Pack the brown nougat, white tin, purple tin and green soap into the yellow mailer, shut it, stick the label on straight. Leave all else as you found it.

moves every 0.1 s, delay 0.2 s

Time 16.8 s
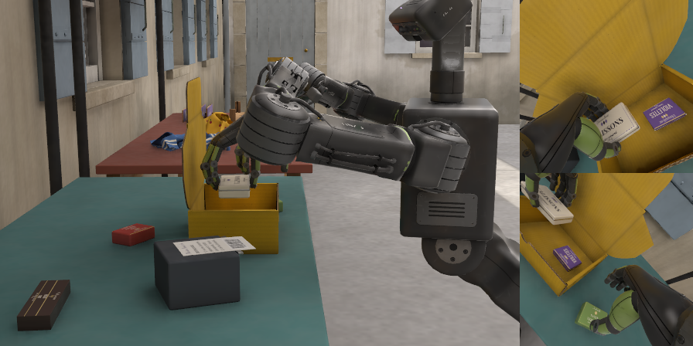C510 R505572654499600499404499472075t515502625i521591626m503591625r487591622l473590609e566541725 L487567588500600499600500498054t516490624i521421626m504422626r487422622l473426609e505531513

R502499502501499500500
hold
hold
L501498500
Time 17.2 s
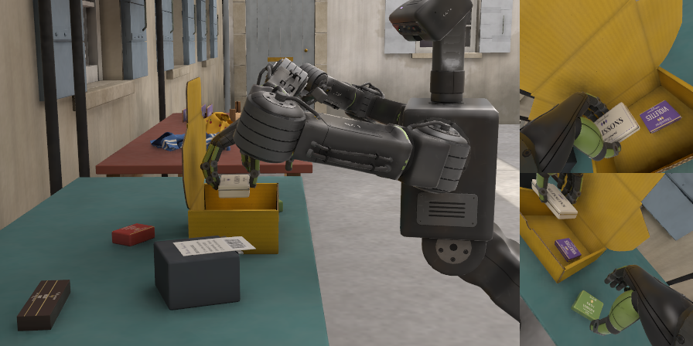C510 R506572657500600500405500469075t515502625i521591626m503591625r487591622l473590609e570542727 L487567588500600500600500498054t516490624i521421626m504422626r487422622l473426609e505531513

hold
L501498499
R501499498 L502498498
hold
L501498499
hold
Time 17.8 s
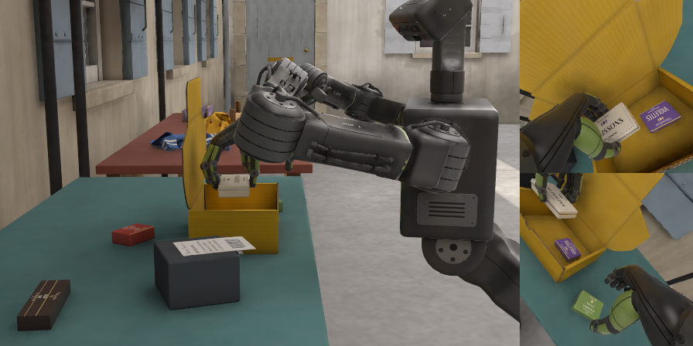C510 R506572657500600500405500469075t515502625i521591626m503591625r487591622l473590609e569542726 L487567588500600500600500498054t516490624i521421626m504422626r487422622l473426609e505531513

hold
R501507500 L501506500
R501516500 L501516500
R501526500 L500528499
R501532501500501500500t500504500i500497500m501495500r500495500l499496500 L500536499
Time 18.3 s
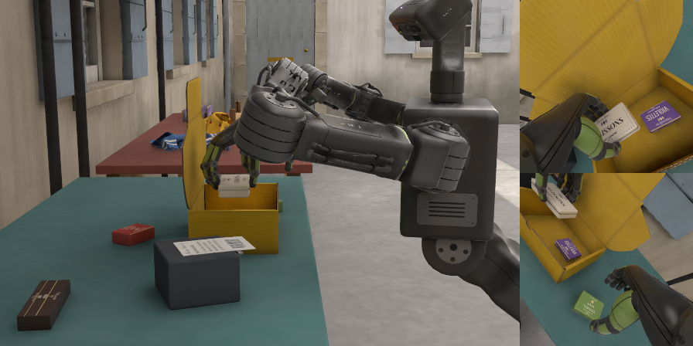C510 R506574657500600500405500469075t515502625i521591626m503591625r487591622l473590609e570544727 L487569588500600500600500498054t516490624i521421626m504422626r487422622l473426609e504533513

R501532501l499496500 L500537499
R501526500t500504500m500495500r500495500l499497500 L501533499
R501518499t500504500i500497500m500495500r500495500l500501499e503504502 L501523499
R501511499t499504500m500495500r500495500l499503498e502501500 L501514500t499491499i500505499m500503499r501502500
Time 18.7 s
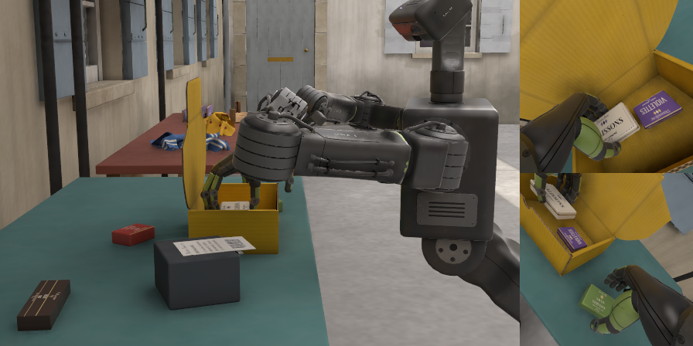C510 R506588657500600500405500470068t516505625i521589626m504587626r487587622l473584611e571550728 L487584588500600500600500498054t516490624i521421626m504422626r487422622l473426609e503542512

R501505500t499504500i500497500m500495500r500495500l499503498 L501506500t500497500i500502500m500501500r500501500
R501502500t500504500i500497500m500495500r500495500l499508498 L501501500t500501500i500499500m500499500r500499500l500499500
Rt500504500m500495500r500495500 Lt500503500i500496500m500496500r500496500l500496500
Rt500504500i500497500m500495500r500495500 L500495499t500505500i500495500m500495500r500494500l500494500
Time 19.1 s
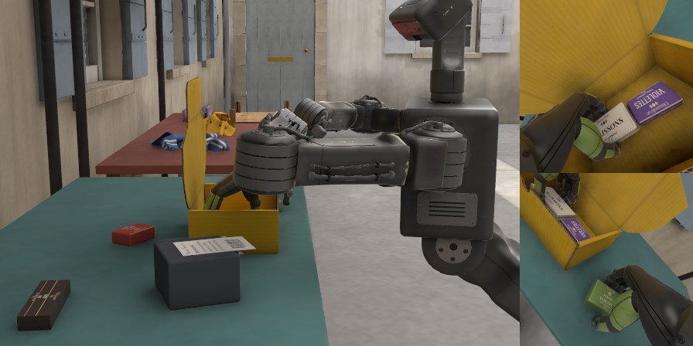C510 R506593657500600500405500470060t515509625i521586626m504582626r487581622l473582611e572550728 L487590588500600500600500498055t516491624i521421626m504421626r487422622l473426609e503544512

Rt500504500i500496500m500495500r500495500 L500484499t500509500i500489500m500489500r500488500l500484499
Rt500504500m500494500r500495500 L501473499t499505500i500491500l500486499e502483501
Rt500504500i500496500m500494500r500495500 L502462500t499501500e502478501
Rt500499500i500495500m500500499r500499500 L502456498i500499500e504477500
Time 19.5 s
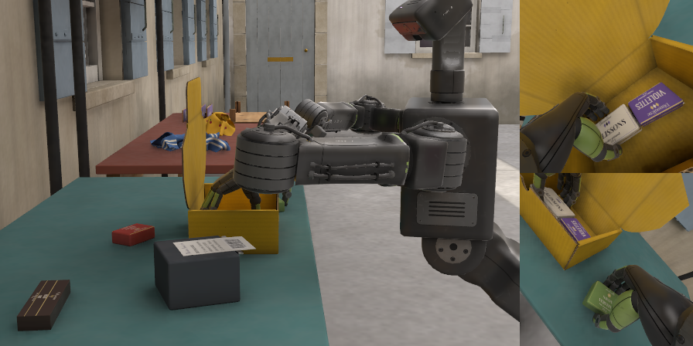C510 R506593657500600500405500470051t515513625i521582626m504576626r487575622l472590609e572550728 L487586588500600500600500498070t516498624i521413626m504413626r487413622l472413610e503540512

Ri500495500r500501500 L501461488l500499500
Ri500494499 L500471475i500499500r500502500l500501500
Ri500494500 L499484460t500495500i500502500m500501499
Rt500501500i500499500 L499495447t500498500m500502500
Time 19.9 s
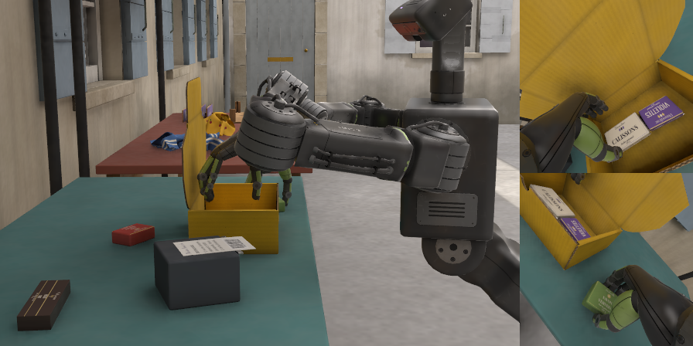C510 R506593657500600500405500470049t515512625i521577626m504576625r487574622l472590609e572550728 L487569585500600500600500498073t515497624i521410626m504409626r487409622l472408608e507533507

Rt500507499i500498499m500499500r500499500 L499501441t500496500i500502500m500501500
Rt501512499i500496499m500498500 L499502440t500501500m500501500
Rt501513499i500494499r500498500 L499502441
Ri500493499m500498500 L498502441500499500500
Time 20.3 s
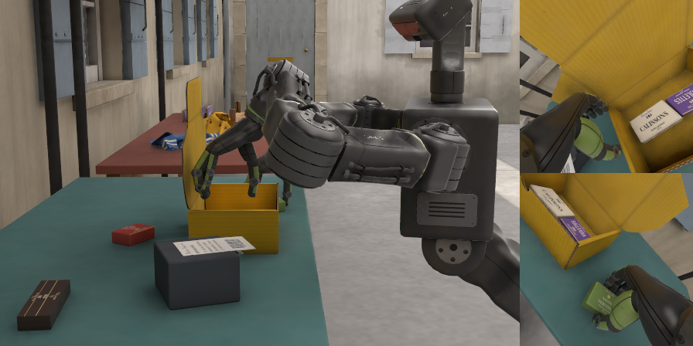C510 R506593657500600500405500470048t515513624i521575625m504575625r487574622l472590609e572550728 L486568561500600500600500498068t515494624i521411626m504411625r487411622l473413610e525540486

Rt500511499i500491499m500496500r500498499 L495502443500498500500
Rm500496499r500497499 L489502448500498500500
L475502457500498500500
Rt500512499r500499500 L461501466499498500500
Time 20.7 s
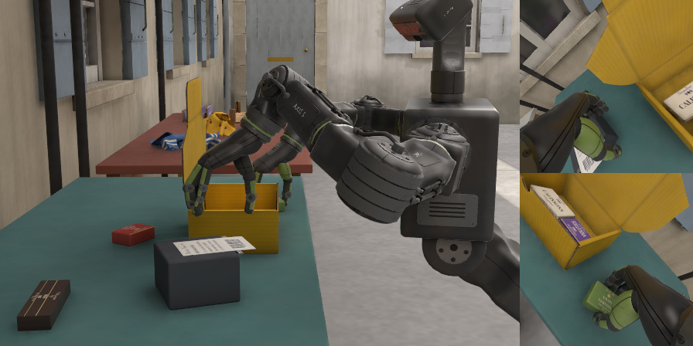C510 R506593657500600500405500470046t516514625i521575625m504575625r487574622l472590609e572550728 L484569536500600501600500500069t515495624i521411626m504411625r487411622l473413610e546546473

L452501472499498500500
L447500476500498501500
L446500477500498501500e477495511
L446500477499498501500e475493513
